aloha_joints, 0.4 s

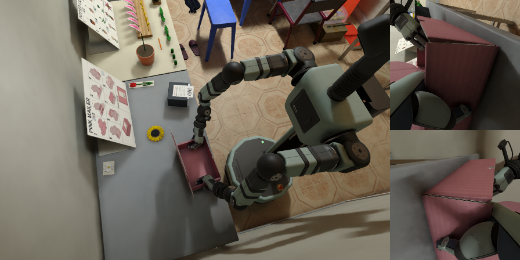R joints 98 -2 -11 81 -53 16 -105, 560 -87 26, 61 8 -79, -10 99 2, 3, tips 17 28 105, 18 43 104, 4 44 102, -10 44 101. L joints 100 -6 -20 86 -53 24 -89, 560 136 27, 54 6 -84, -13 99 -2, 4, tips 19 -31 104, 16 -48 101, 3 -48 105, -10 -49 101. Torso joints 778. Base. Camera 686 317 1161, -13 -39 -91, -97 24 4
[1.744, -0.109, -0.355, 1.500, -0.928, 0.420, -1.553, 0.04, 0.019, -0.031, 0.104, 0.016, -0.048, 0.101, 0.003, -0.048, 0.105, -0.010, -0.049, 0.101, 1.709, -0.040, -0.195, 1.420, -0.925, 0.287, -1.828, 0.04, 0.017, 0.028, 0.105, 0.018, 0.043, 0.104, 0.004, 0.044, 0.102, -0.010, 0.044, 0.101, 0.778, 0.000, 0.000, 0.000]

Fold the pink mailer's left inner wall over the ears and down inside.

[1.753, -0.111, -0.351, 1.512, -0.926, 0.422, -1.544, 0.07, 0.019, -0.030, 0.104, 0.016, -0.049, 0.101, 0.003, -0.049, 0.105, -0.010, -0.050, 0.101, 1.703, -0.028, -0.200, 1.434, -0.961, 0.313, -1.881, 0.07, 0.017, 0.026, 0.105, 0.018, 0.044, 0.104, 0.004, 0.045, 0.103, -0.011, 0.045, 0.101, 0.778, 0.000, 0.000, 0.000]
